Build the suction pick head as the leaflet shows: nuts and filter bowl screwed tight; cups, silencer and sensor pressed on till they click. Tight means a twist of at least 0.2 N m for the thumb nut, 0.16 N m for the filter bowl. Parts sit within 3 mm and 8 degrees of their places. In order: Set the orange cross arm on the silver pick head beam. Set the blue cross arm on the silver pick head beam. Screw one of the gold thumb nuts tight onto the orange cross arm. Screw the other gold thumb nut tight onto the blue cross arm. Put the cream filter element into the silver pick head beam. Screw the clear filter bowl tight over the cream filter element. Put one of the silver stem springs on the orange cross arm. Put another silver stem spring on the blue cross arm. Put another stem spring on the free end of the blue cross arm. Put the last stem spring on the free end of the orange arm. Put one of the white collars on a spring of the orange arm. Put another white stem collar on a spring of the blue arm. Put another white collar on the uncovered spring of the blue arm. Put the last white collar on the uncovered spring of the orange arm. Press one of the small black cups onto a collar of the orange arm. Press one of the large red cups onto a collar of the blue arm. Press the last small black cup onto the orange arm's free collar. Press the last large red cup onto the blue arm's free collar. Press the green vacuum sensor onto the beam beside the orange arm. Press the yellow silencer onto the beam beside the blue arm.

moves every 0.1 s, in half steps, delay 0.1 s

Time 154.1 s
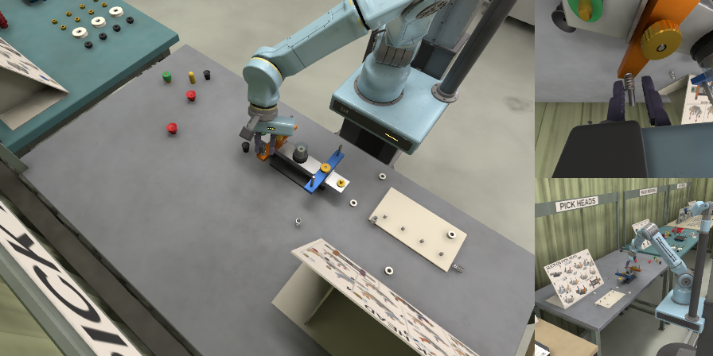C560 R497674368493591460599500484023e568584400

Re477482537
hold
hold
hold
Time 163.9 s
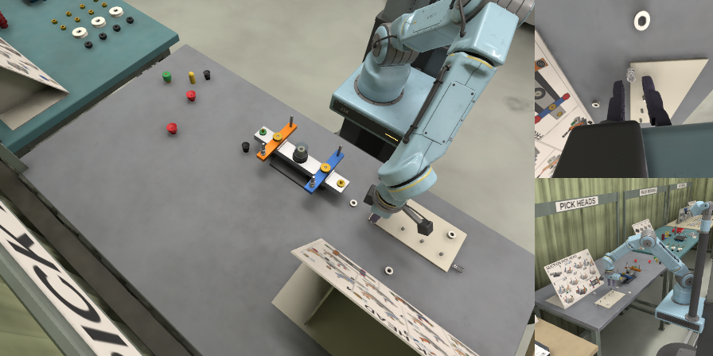C560 R567684327500600500548500587023e599589387

hold
hold
R500516500
R500530500
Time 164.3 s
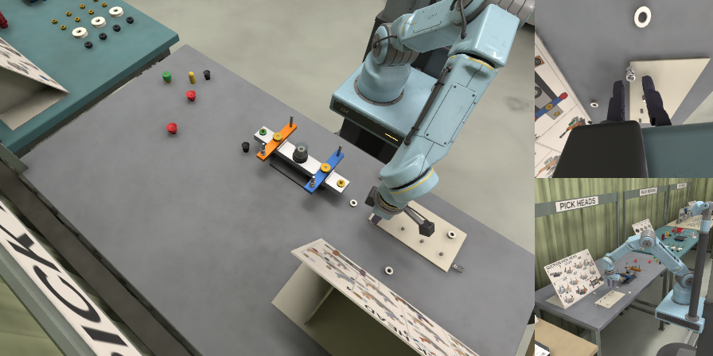C560 R567686327500600500549500587023e599590386

R502530502
R503520506
R503512504
hold
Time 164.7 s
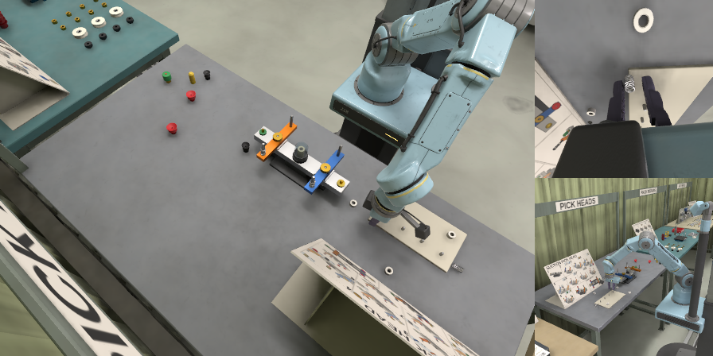C560 R567691328500600500549500587023e599591385

R500500500
R500498500500500500477
hold
hold
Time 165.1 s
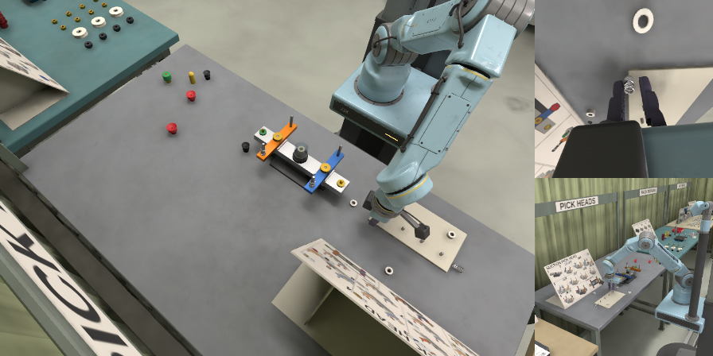C560 R567690328500600500549500587012e599591385

hold
hold
hold
hold
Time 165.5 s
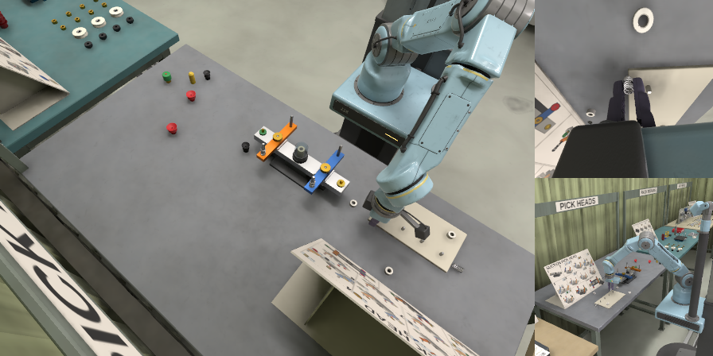C560 R567690328500600500549500587012e599591385

hold
R498480502
R495456509
R484442532
R471442554
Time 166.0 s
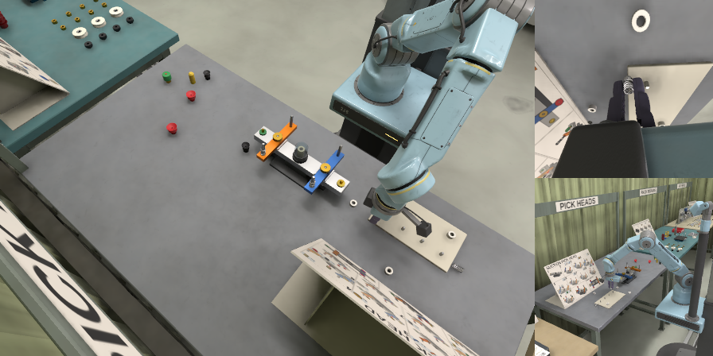C560 R566684330500600500549500587012e599587390

R461444572
R458446580
R456450582
R456452582
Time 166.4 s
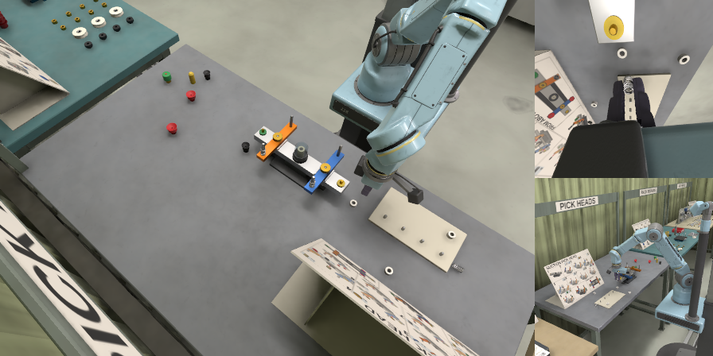C560 R558672345500600499549500587012e595576404

R456450582
R458454578
R466468563
R475482544
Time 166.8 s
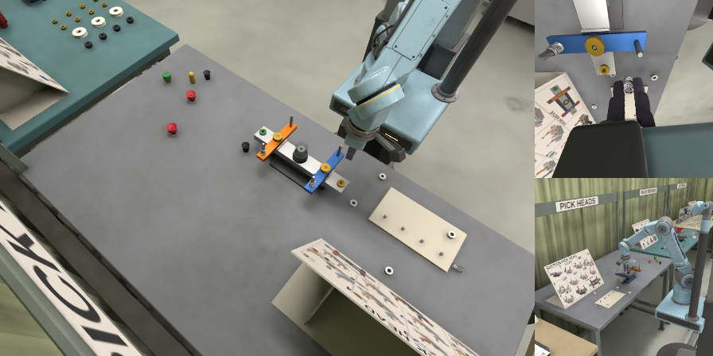C560 R549662363500600499549500587012e591569418

R489492522
hold
R500500500
hold
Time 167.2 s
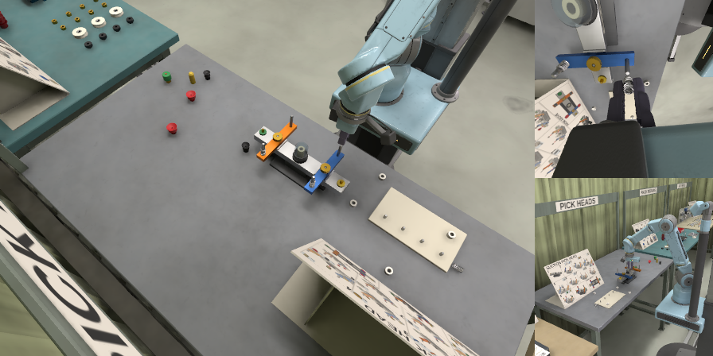C560 R546661367500600500549500587012e591568420

R500502500
R500510500
R500518498
R500518498
R500516500
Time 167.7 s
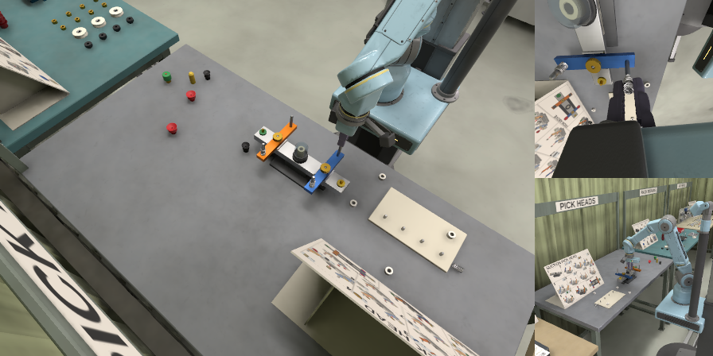C560 R546663367500600500549500587012e591569418

R500522502
R500528500
R500534500
R500538500
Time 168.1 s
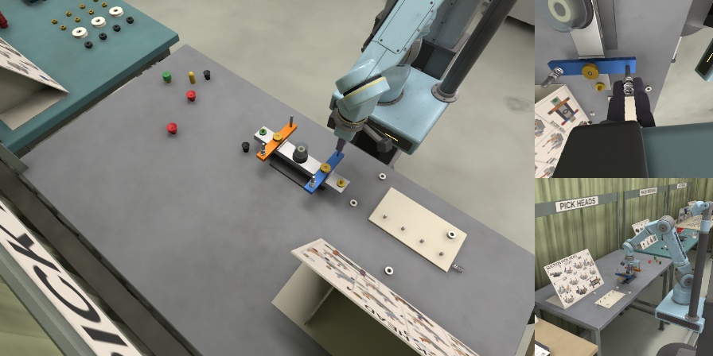C560 R546668367500600500549500587012e590570415

R500532500
R500522500
R500510500
R500504500
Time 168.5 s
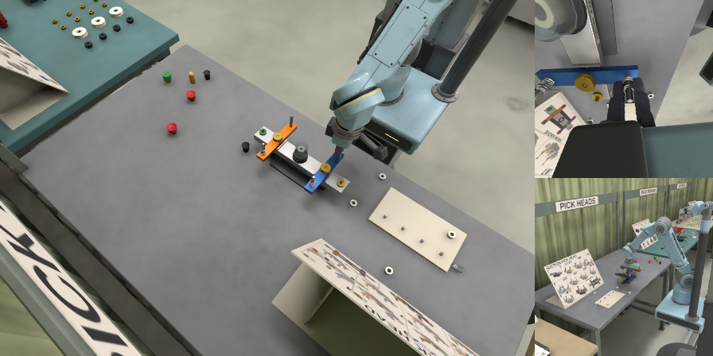C560 R546675367500600500549500587012e589572412

hold
hold
R500500498500500500511
R497500496
hold
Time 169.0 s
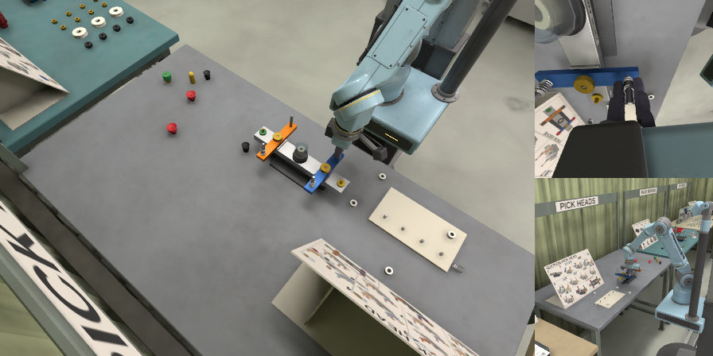C560 R546675366500600500549500587018e589572412

hold
hold
hold
hold
R500478500
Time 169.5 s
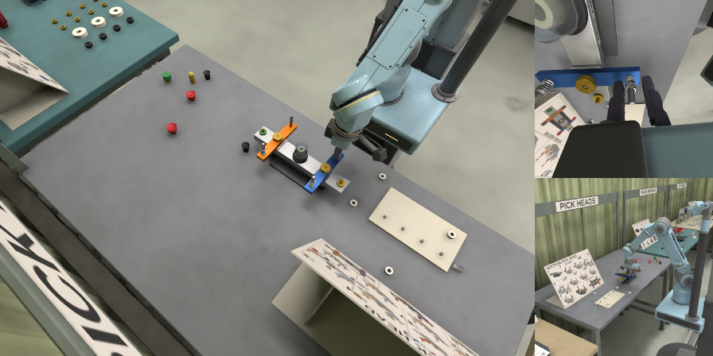C560 R546675366500600500549500587023e589572411

R502456498
R509442493
R520444481503500504500
R537470461505500509500
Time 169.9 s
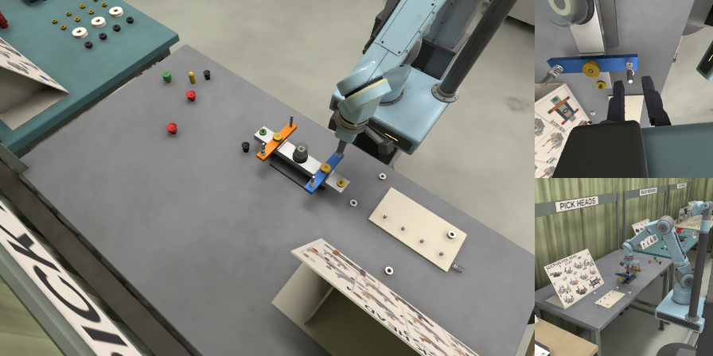C560 R548664364499600500549500587023e591569417

R557502440508500511500
R566524431508502513500
R568528431508502513503
R569530428508502513500
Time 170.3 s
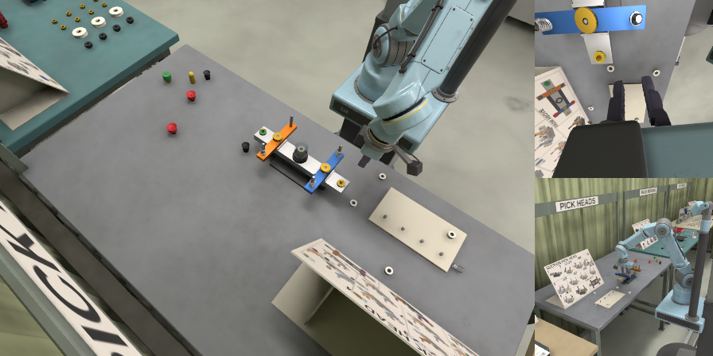C560 R561667351490599506550500587023e601574408

R567532429508502515500e562546437
R568530431506502515500
R569530428506502513500
R569530428508502513500
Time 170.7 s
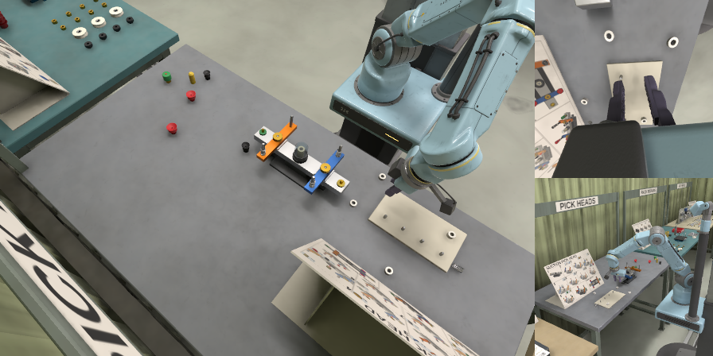C560 R577673335479597512551500586026e614585395

R569532430508500513500
R569532428508500513500
R567532429508502513500
R567532429508502515500
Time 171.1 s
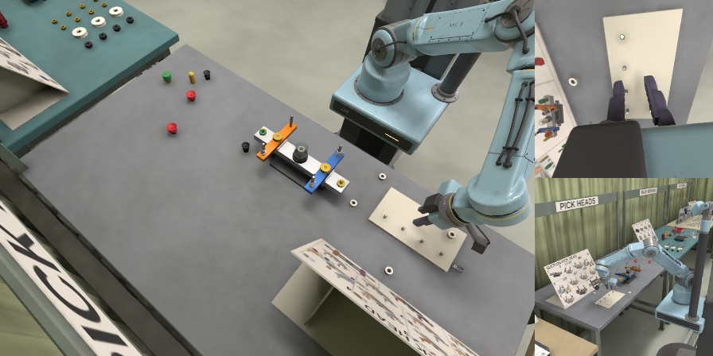C560 R592680319470593519553500585026e624600382

R566530433508500513500
R564528433508500513500
R558526438508502511500
R550524449505502509500
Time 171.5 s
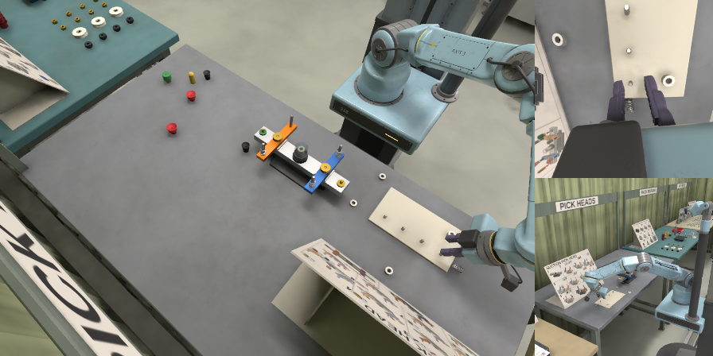C560 R606686305461589525554500584026e630621371

R535518461503500508500
R519510477
hold
R500500500500500500500
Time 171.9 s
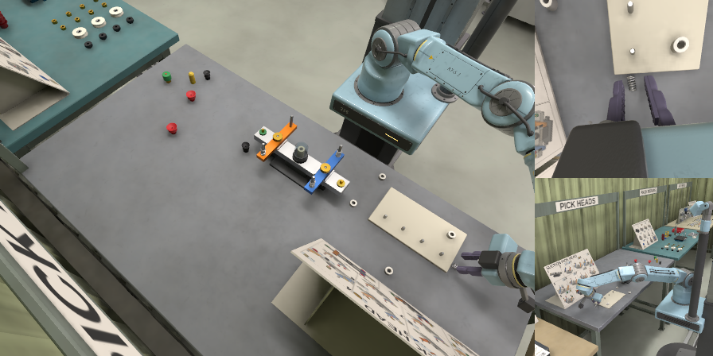C560 R611688300458587527554500584026e629632366

hold
hold
R500508500
R502522500500502500500
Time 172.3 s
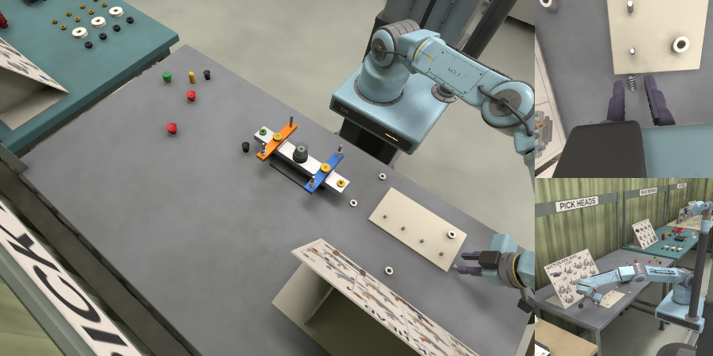C560 R611689300458587527554500584026e629632366

R502526500
R502522502
R503512504
hold
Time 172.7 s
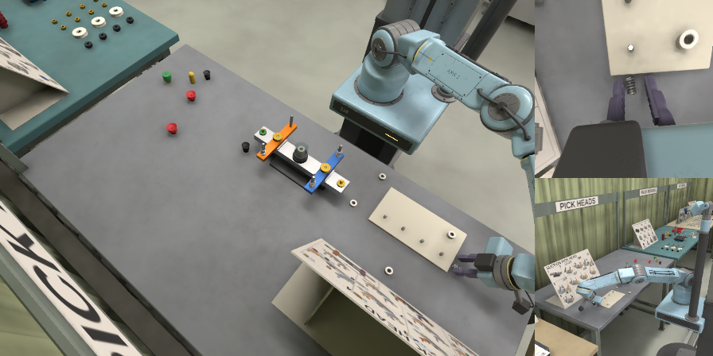C560 R612693300458587527555500584026e630634366

hold
R500500500500500500474
hold
hold
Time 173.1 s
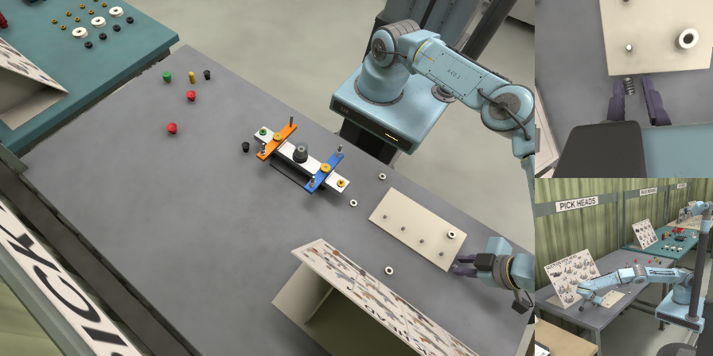C560 R612693300458587527555500584012e630634366

hold
hold
hold
hold
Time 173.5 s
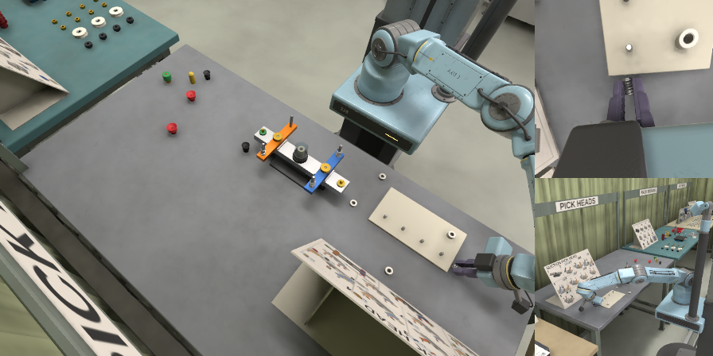C560 R612693300458587527555500584011e630634366

hold
R496478503
R491458507497502496500
R477454523492506489500
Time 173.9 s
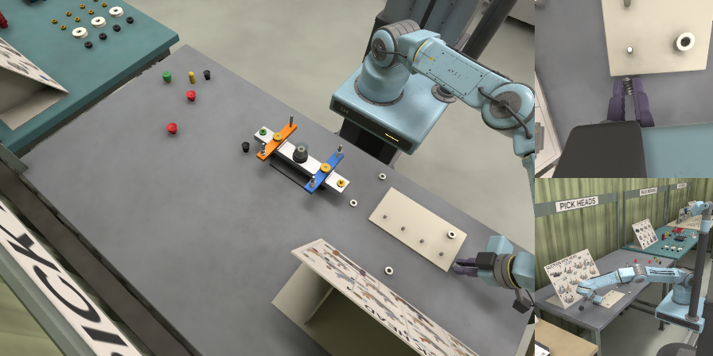C560 R611689301459587527555500584011e630630367

R459462540490510483500
R446466551485514480500
R439470558483516476500
R434470563480516474500
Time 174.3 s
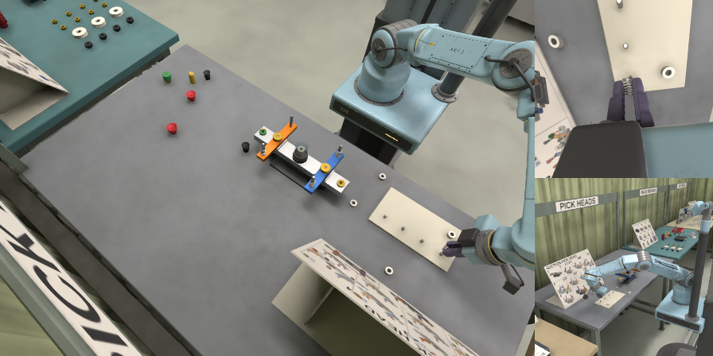C560 R600682311475595520563500578011e625608377

R432470563479516477500
R430470566479518477500
R430470566479518477500
R430472566477518477500
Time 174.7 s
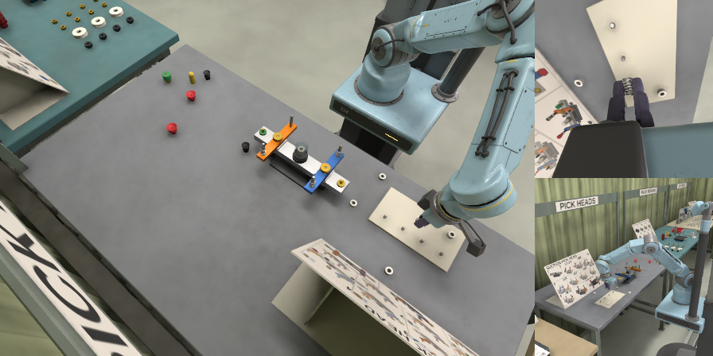C560 R584675325495600506572500569011e613588390

R430472566475516477500
R430470566475516479500
R430470568475518479500
R432472567473518481500
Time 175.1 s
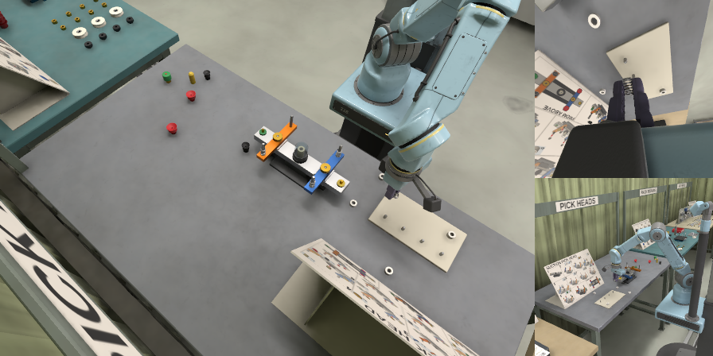C560 R569669340510598486581500559011e598575406

R428472568473516481500
R430472568473516481500
R428472568472516484500
R430476568472516484500
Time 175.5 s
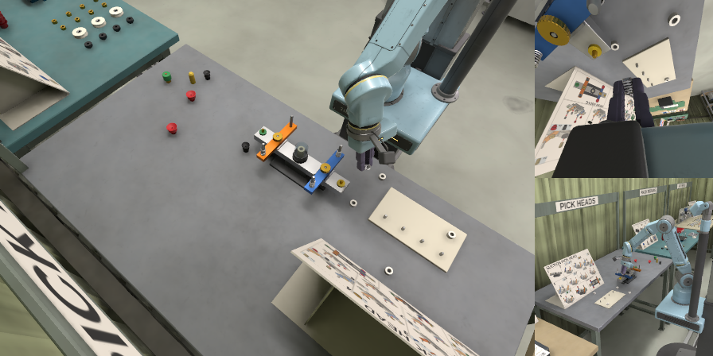C560 R553663355520591464587500549011e586568422

R430482568472518484500
R430490568470518486500
R430496568468516488500e464500519
R432500567470516488500
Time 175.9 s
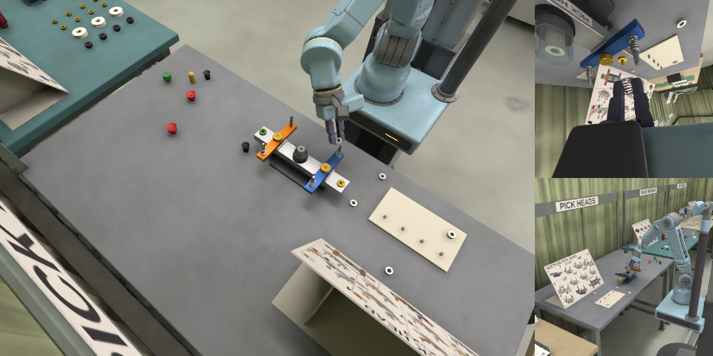C560 R538660370523577441593500537011e578566430

R432502567470516490500
R431500570468516490500
R432502567467516492500
R441502558473514493500
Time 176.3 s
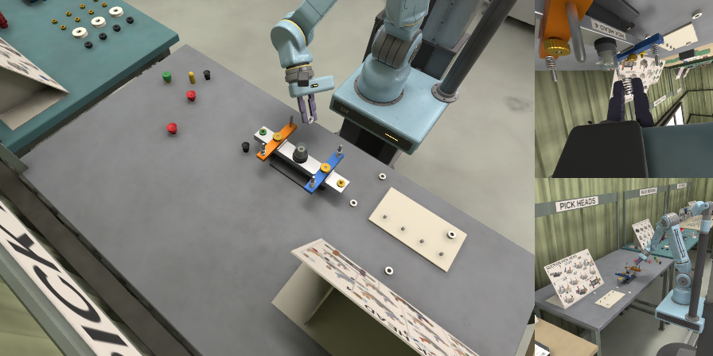C560 R523660385520559422597500525011e566569431

R455500544479512495500
R473502526488508498500
R491502509494502499500
hold
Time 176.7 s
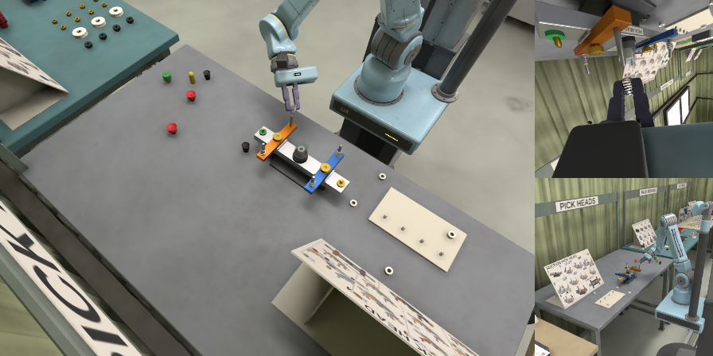C560 R516661391516550415598500519011e558572432

R500500500
hold
R498506500
R498514498
R498518498
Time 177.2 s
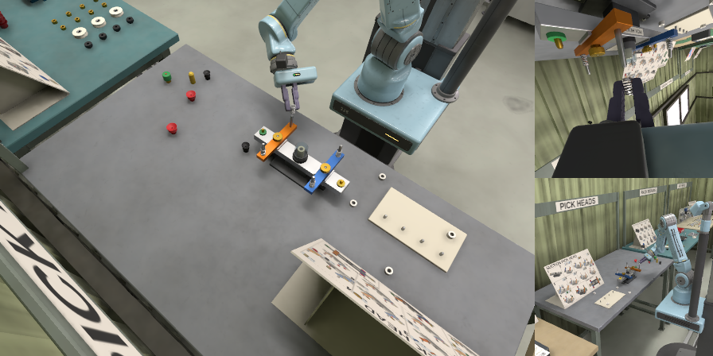C560 R516662391517550415598500519011e557572431

R500516500
R500520500
R500526500
R500532500
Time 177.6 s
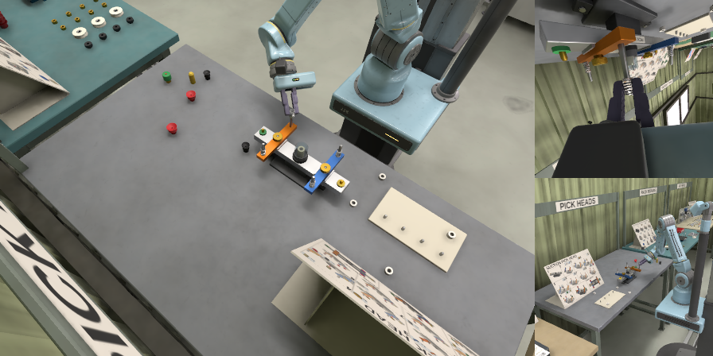C560 R516667391517550415598500519011e553575429

R502536502
R500534500
R500528500
R500516500
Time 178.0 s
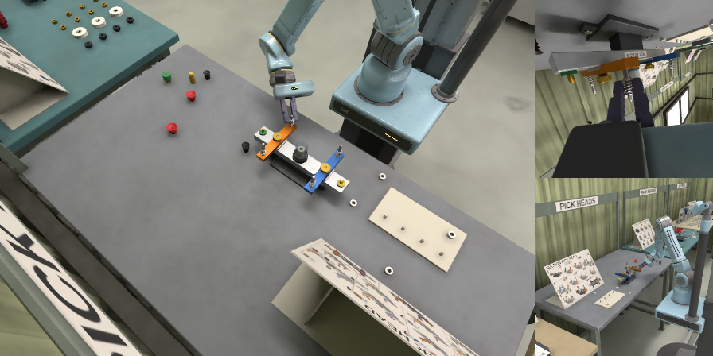C560 R516674391517550415598500519011e548578426

R500506500
hold
hold
R498500500500500500512
R496500499
